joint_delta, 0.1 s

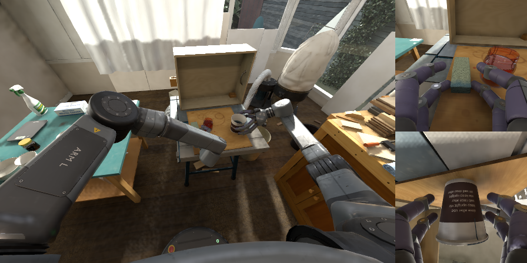R joints 38 43 -25 44 -75 85 -10, 719 -364 59, 21 79 -58, -97 26 0, 106, tips 22 -63 176, 22 62 176, -22 62 176, -22 -62 176. L joints 91 -6 -129 82 -157 79 37, 712 -88 42, 95 11 -31, 11 -99 0, 60, tips 22 40 176, 22 -40 176, -22 -30 177, -22 30 177. Torso joints 680. Camera 129 -11 662, 68 -9 -73, -14 -99 0

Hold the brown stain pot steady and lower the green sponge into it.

R498501501503501500501481t500513500i500491500m500490500r500510500 L529507508523522500499501t500500500i500500500m500503500r500497500
